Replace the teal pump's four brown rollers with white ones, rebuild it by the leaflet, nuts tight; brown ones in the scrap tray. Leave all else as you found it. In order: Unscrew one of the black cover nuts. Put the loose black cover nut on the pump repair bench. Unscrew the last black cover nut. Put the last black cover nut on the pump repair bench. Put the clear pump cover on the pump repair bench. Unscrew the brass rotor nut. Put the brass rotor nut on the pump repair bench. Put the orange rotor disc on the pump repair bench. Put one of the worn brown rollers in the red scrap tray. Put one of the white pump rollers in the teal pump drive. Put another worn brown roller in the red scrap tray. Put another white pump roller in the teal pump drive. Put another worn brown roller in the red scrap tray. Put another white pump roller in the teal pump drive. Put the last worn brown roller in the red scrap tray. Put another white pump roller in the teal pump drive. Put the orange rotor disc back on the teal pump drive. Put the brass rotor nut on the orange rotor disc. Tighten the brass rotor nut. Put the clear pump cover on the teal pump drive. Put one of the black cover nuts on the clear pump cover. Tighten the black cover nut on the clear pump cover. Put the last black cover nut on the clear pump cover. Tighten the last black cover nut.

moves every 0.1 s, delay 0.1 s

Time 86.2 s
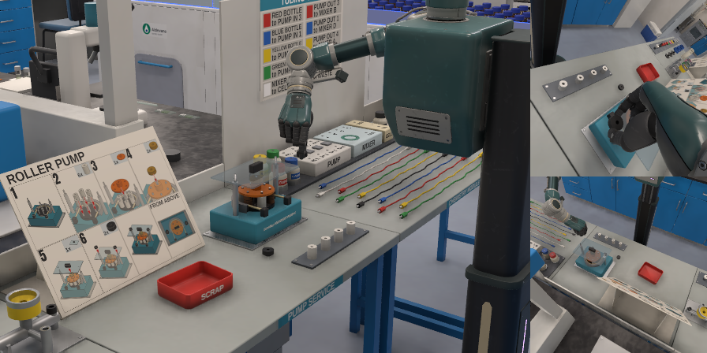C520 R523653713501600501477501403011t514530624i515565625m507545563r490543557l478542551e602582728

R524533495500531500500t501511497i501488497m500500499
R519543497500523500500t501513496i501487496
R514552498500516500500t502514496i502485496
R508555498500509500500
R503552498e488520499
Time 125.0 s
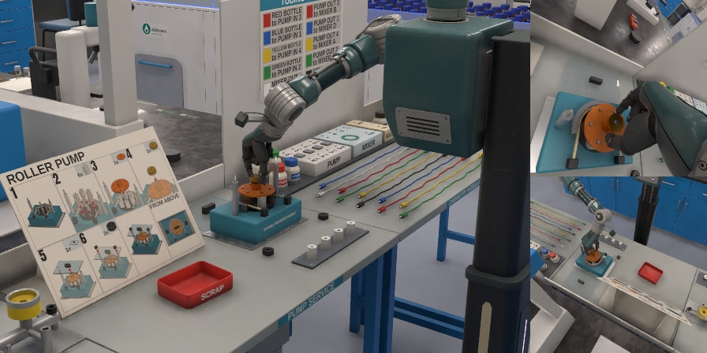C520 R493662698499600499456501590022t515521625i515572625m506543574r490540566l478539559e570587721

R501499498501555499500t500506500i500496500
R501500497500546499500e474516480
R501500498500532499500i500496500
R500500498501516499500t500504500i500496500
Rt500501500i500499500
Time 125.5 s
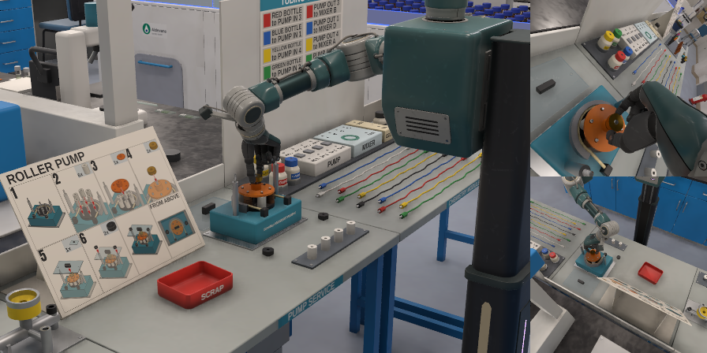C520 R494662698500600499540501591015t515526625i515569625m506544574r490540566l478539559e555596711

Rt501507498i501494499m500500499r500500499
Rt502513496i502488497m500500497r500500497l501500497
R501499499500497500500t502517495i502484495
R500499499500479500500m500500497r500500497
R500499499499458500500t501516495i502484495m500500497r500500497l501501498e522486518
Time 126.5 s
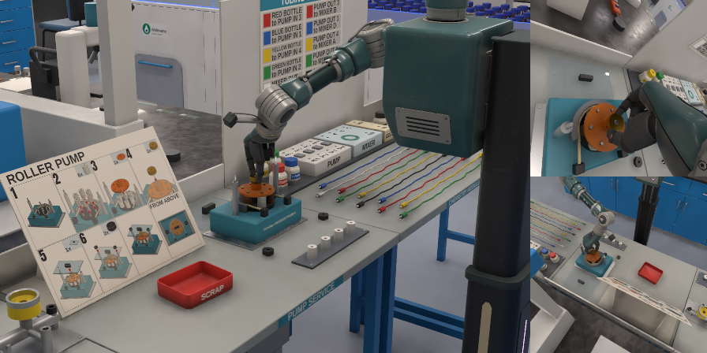C520 R494663698501600500455501590012t515528624i515567625m507544567r490540559l479540554e570587721

R501500498499440500500e539482513
R501500498498446501500
R501501498498453501500m500501498r499501499l500501499e516477505
R500501498498459500500
R500500498499467500500e487466496
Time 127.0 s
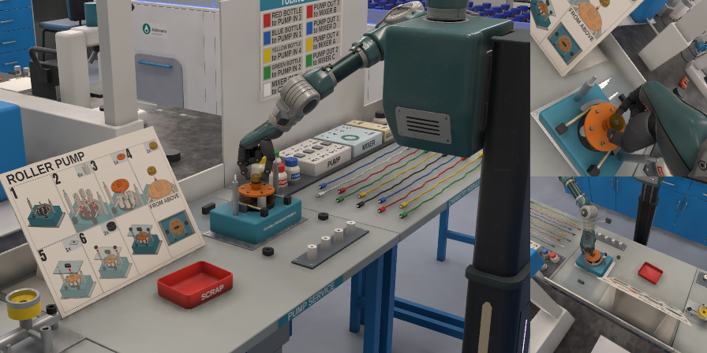C520 R494662698501600500401501515012t515529624i515567625m507544564r490541557l479541552e586578727

R500500498499475500500i503484496r500501499
R500500499499480500500e487481495
R500500499500482500500
R500500498500481501500e508523504
R500501497500480500500e514536506
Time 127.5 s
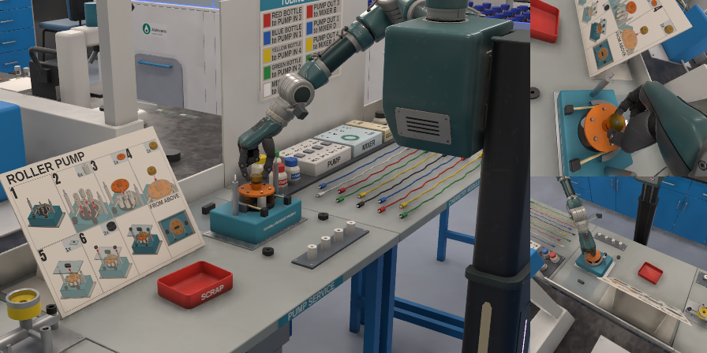C520 R494662698501600500404501471012t515528624i516567625m507545562r490542556l478541551e581566725

R500501498500474500500
R500501498500466499500e508550500
R500500497499460500500e497554495
R501500498499453500500e483545490
R501500498499445500500
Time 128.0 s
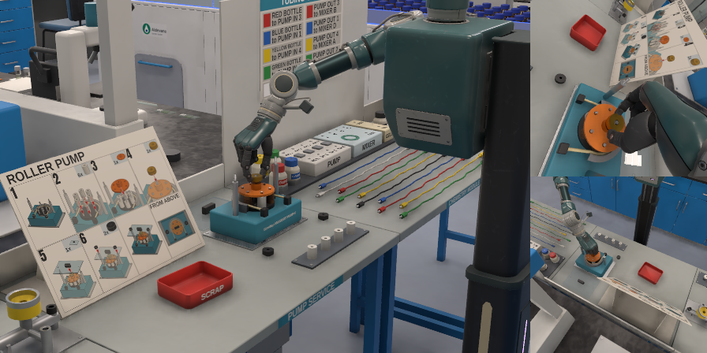C520 R493662698500600500435500424013t514528624i516566625m507545562r490542556l478541551e583590725

R500500498500440499500
R500500498500439499500
R500500498500439499500e442501471
R501499498500441499500e444494470
R501498498500458499500
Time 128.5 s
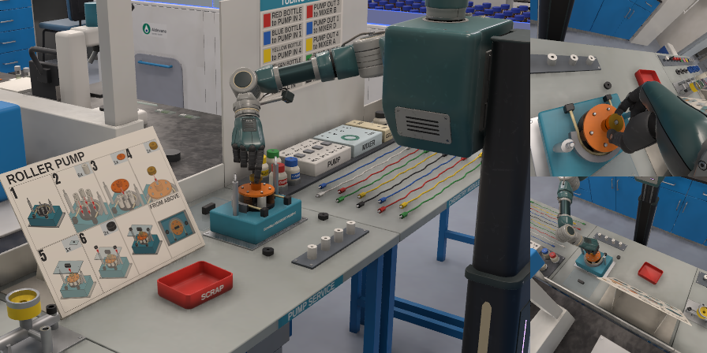C520 R493662698499600499520500402013t515528624i516566625m507545562r490542556l478541551e563594716

R501497498500480499500
R501497499501495499500
hold
hold
hold
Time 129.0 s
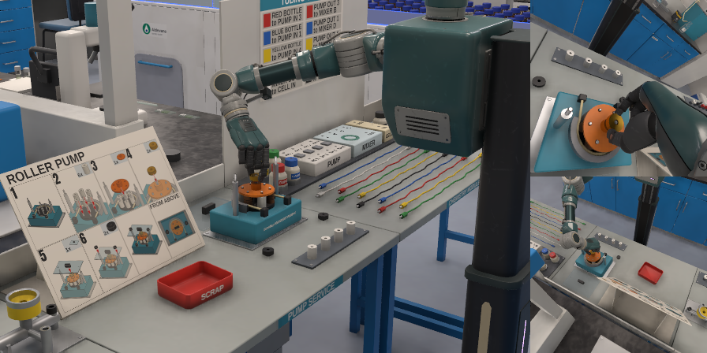C520 R493662698500600499555500416013t515528624i516566625m507545562r490542556l478541551e554592710

R501491499t503518495r500501499
R501483498
R502482498501503500500
R504488498500507499500
R509495499500514499500e516496511
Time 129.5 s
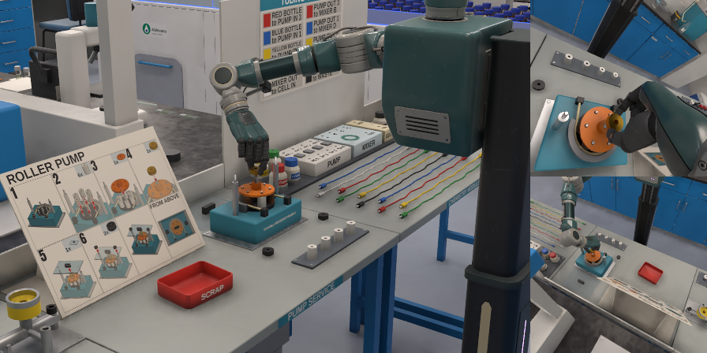C520 R493657698500600500554500416012t516528624i516567625m507545562r490543556l478541551e555590712

R513499499500521500500e526497517
R518503499501529500500
R521505499500535501500
R523507498500539501500
R524508498500540500500e557499518
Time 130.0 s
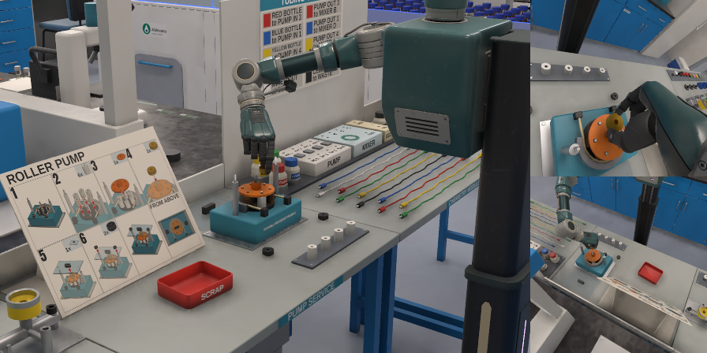C520 R501657698500600500510500401012t516528624i516567625m507545562r490543556l478541551e576590723

R524509498500541500500
R523509498501541500500
R524510498501541501500
R524510498500540501500e550493503
R524512498500541500500
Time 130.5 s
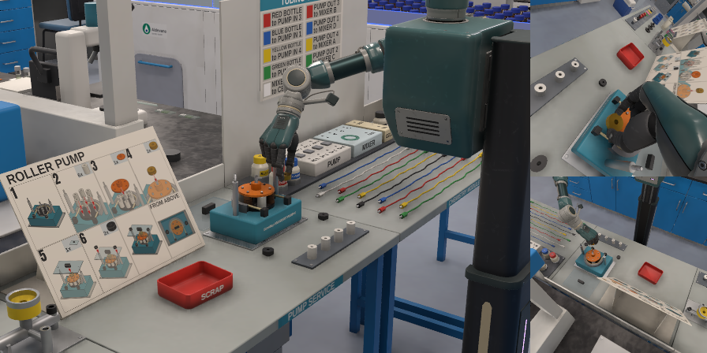C520 R512662698501600501449501414012t516528624i516567625m507545562r490543556l478541551e598589727

R523513498501540500500
R522514498501538500500
R520514497500535501500e531505495
R519517497500533500500e530519492
R519522498501533500500
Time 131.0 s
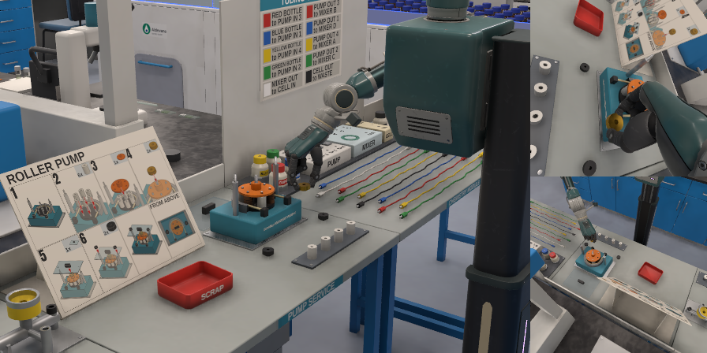C520 R524669698501600500405501469012t516528624i516567625m507545562r490543556l478541551e620589726

R517528500501531500500
R513536499501525501500
R509539499501516501500
R504536499
R501527499501502500500
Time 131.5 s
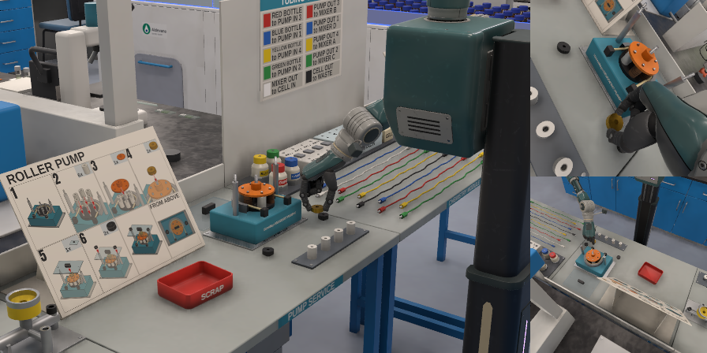C520 R531684698500600499400501508012t516528624i516567625m507545562r490543556l478541551e624599723

R500518499
R500510499
hold
hold
hold
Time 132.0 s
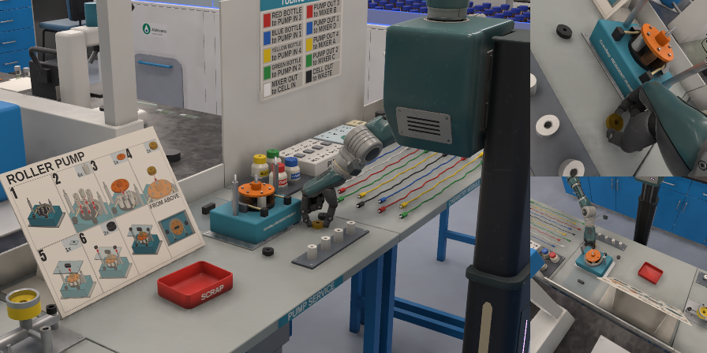C520 R531693698500600500401500510012t516528624i516567625m507545562r490543556l478541551e623603722

Rt501513497i501488497
Rt500504499i500496499
Rt500499500i500501500
Rt500499500i500501500
Rt500499500i500502500
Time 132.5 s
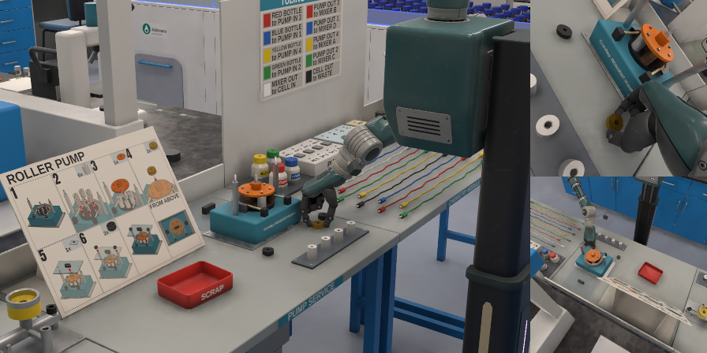C520 R531693698500600500401500510015t516526624i515568625m507545562r490543556l478541551e623603722

Rt500498500i500502500
Rt500494500i500505500m500500502r500499501l500499501
Ri500504500m500499506r500499502l500499504
Ri500502500m500498507r500498506l500499503
Rm500499507r500499504l501499506
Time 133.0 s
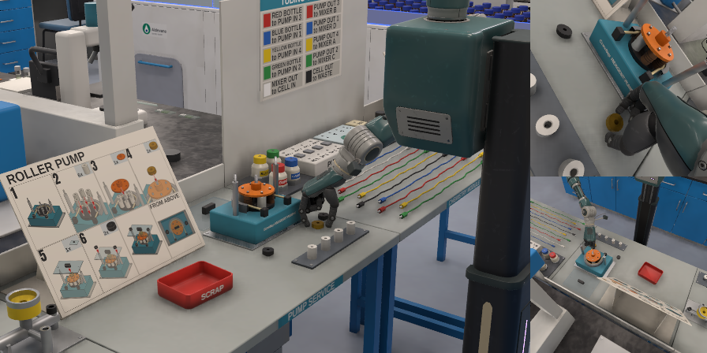C520 R531693698501600500401500510022t515521624i515573625m507544566r490542557l478540553e623603722

R501498498m500500506r500498504
R501490498r500498503l501499504
R500480499r500499503l500500502
R499466500l500500501
R498457499500501500500t500501500m500500501r500501503l500500501
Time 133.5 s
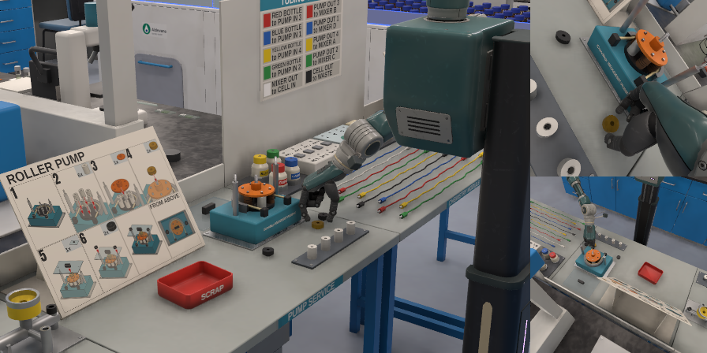C520 R531686698500600500401500510023t515520624i515573625m507543574r490539564l478539559e624600722

R492452499500503500500t500505499i500496499m499500500r500501501l501500500
R484453498500506500500t500501500i500499500m500500501r500501502e494485505
R470457499500511500500t500505499i500496499m500500499r500501500
R458464499500516500500t499498501i499502501m500500501r500500501
R448472498500520500500
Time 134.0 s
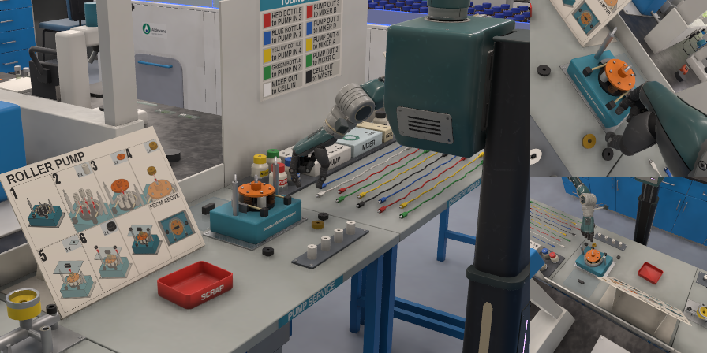C520 R523665698500600500402500521018t516524624i516570625m506543574r490541566l479539559e622594724

R445479499501522500500m500500501
R448485499501521500500e440512498
R455489499501519500500e446508495
R467495499501514500500
R478501498501510500500
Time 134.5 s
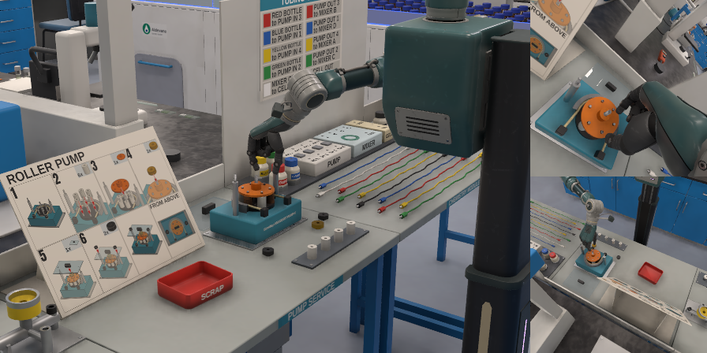C520 R498657698501600500415501553022t515521625i515573626m506543574r490540566l479539559e595600725

R489507499
R496511499
R500509499
hold
hold
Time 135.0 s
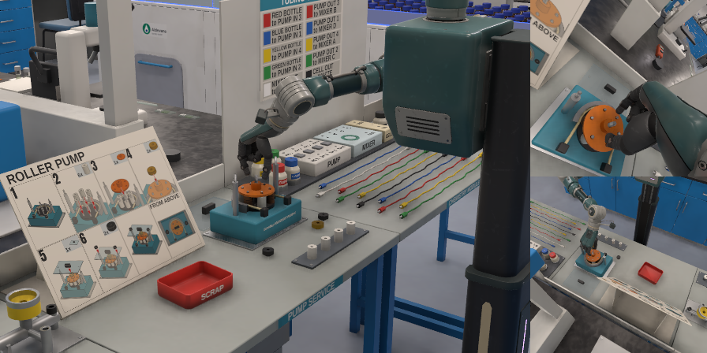C520 R493660698501600500419501558022t515521625i515573626m506543574r490540566l479539559e588603722

R500506499
R501512499
R501516499
R501515499500500501500
R501510499
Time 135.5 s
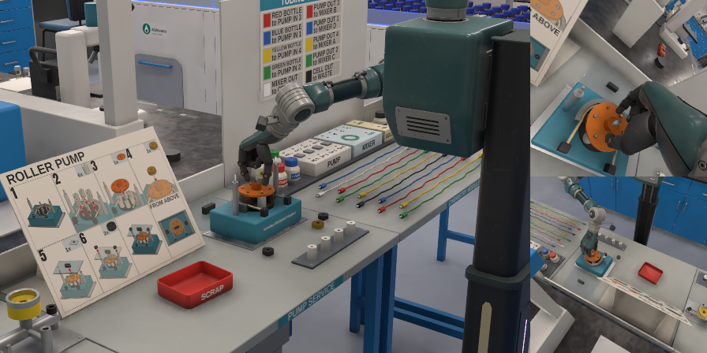C520 R493665698501600500419501558022t515521625i515573626m506543574r490540566l479539559e588605722

hold
hold
Rt500505500i500496500
Rt500508500i500490500
Ri500493500
Rt500507499i500493499
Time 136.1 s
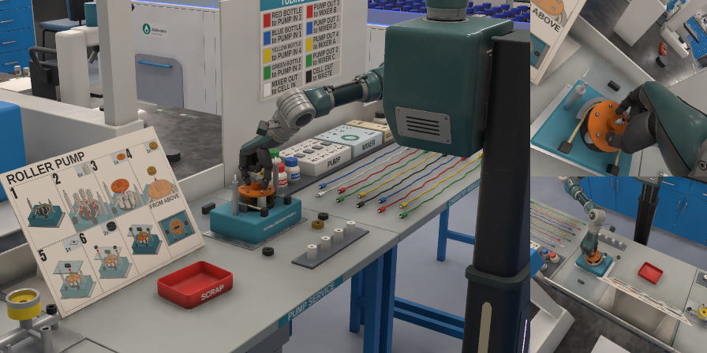C520 R494667698500600500419500558016t515525625i515569626m506543574r490540566l479539559e588607721

Rt500503499i500497499
Rt500506498i501492498m500500499r500500499
Rt501511497i502487497m500500497r500500497l500500498
Rt502514496i503484495
Rm500500497r500500497l500500497
Rt501514496m500500497r500500497
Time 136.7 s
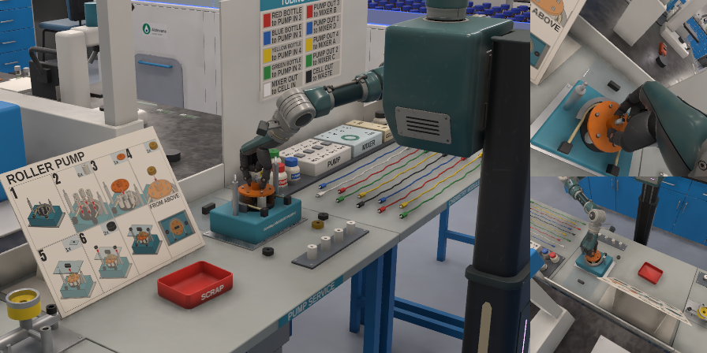C520 R494667698500600500419500558009t515529624i515564626m507543572r490540564l479539558e588607721

Rt501512497i501487497m500500497l501501498
Rt500508498i500492498m500500497r500500497l501501498
Rt500506498i500493498m500500497r500500497l500500498
Rt501506499m500500497l500500498
R500494498r499501498
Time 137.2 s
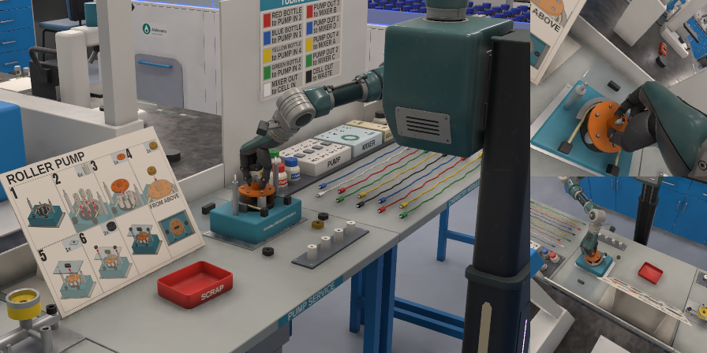C520 R494667698500600500419500558010t515529624i515564626m507543567r491540559l479540554e588607721

R500485498m500501498l500501499
R500475498e499487505
R500471499
R502473497
R505481495
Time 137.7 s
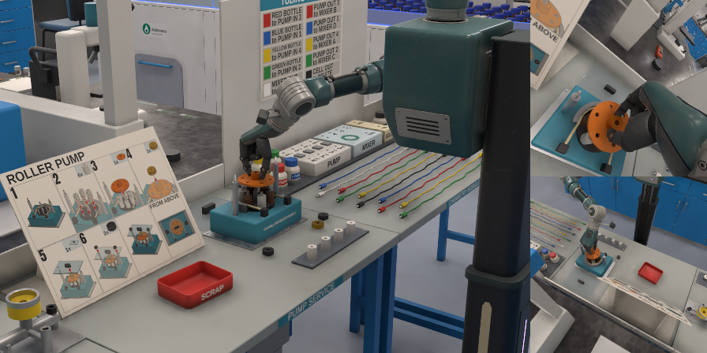C520 R493659698500600500419500558011t515528625i515564625m507544565r490541558l478541553e588603723

R512490489
R522498483
R532504474
R541510468e519506500
R542516466e518509498
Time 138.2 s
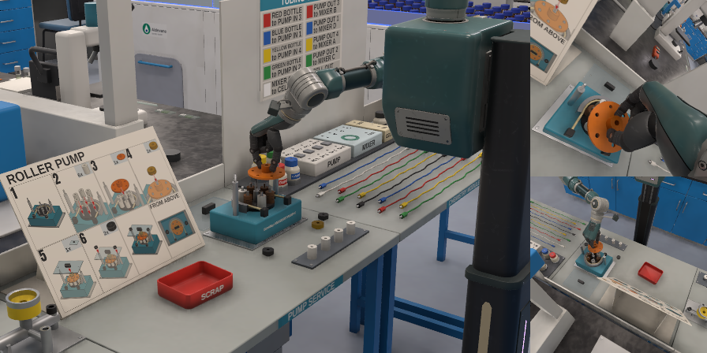C520 R502654692500600500419500558011t516528625i515564625m507544565r490541558l478541553e592602724

R538522470t500507498r500501500e517512497
R528530477t500509498i501491498r500502499e513516495
R518538486t500507498i501493498e510518493
R509545492r500501500e506519492
R503550496e503519491
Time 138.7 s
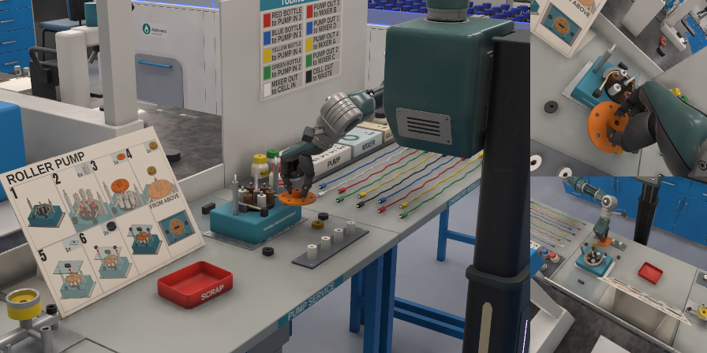C520 R518667680500600500419500558011t515528624i515564626m507544565r490542558l478541553e600609722

R501548498e501518491
R501540499t500509498i501492498
R501529499t500510498i501490498m500500499r500500499l500500499
R500519499t501512497i502489497l500501499
R500510499t501510497i502490497m500501498r500501498l500501498
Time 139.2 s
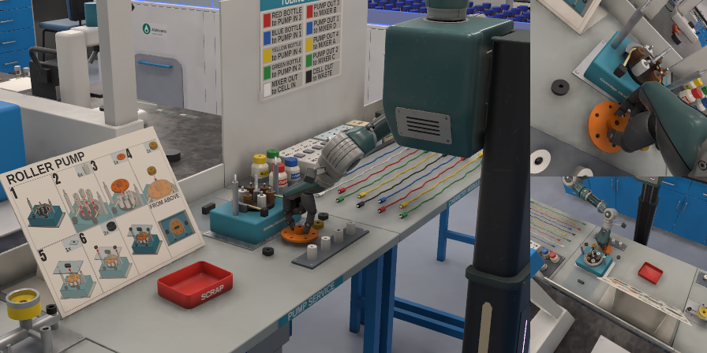C520 R519689679500600500419500558010t515529624i515564625m507544565r490542558l478541553e600617718

Rt500506498i501493498m500500499l500500499
Rm500500501r499500500l501500500
Rr500499501
Rt501507499l501500501
Rt501506499i501495499
Rt500502500i500498500
Rt500499500i500501500m500500499r500501499l500500499
Rt500498500i500501500
Rt500498500i500502500
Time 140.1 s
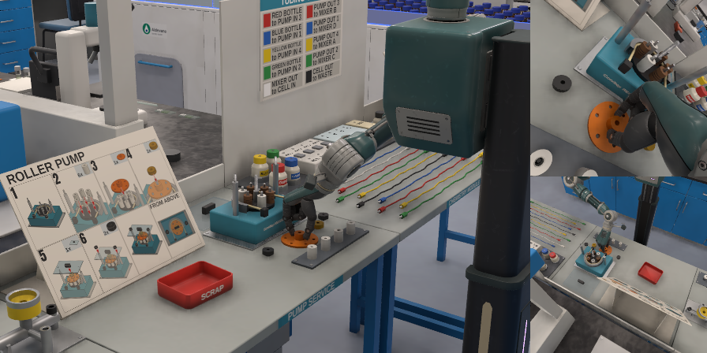C520 R519691679500600500419500559014t515526624i515565626m507544563r490543556l478541551e600619717

Rt500497500i500502500
Rt500495500i500506500m500500502r500499501l500500501
Rt500496500i500506500m500499506r499500503l501498503
Rm500499507r500498506l500498505
Rm499499507r500499504l500499503
Rm499500505r500497504l500500502
